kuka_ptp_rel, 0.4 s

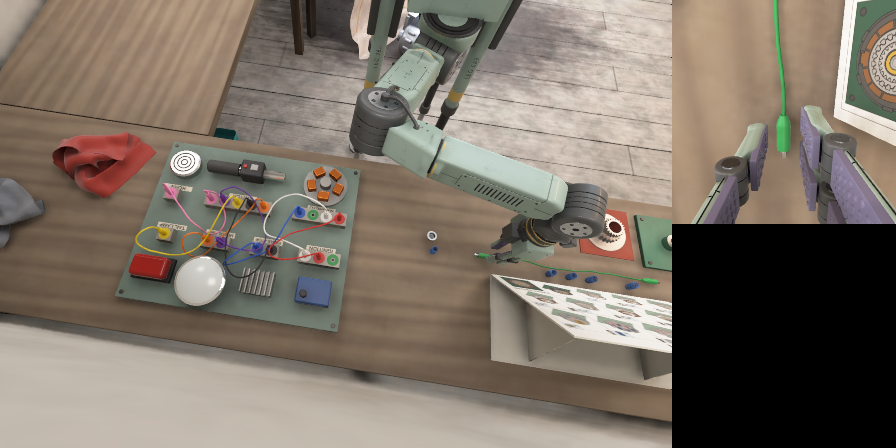R joints 30 108 -85 102 -72 93 -16, 679 182 50, 0 -3 -100, 100 -3 0, 23. Torso joints 566. Base. Camera 932 -192 772, -35 -1 -94, -12 99 4

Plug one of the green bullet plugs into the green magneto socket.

PTP_REL {A1 0.08, A2 -0.40, A3 -0.46, A4 0.39, A5 -0.45, A6 -0.42, A7 -0.04}
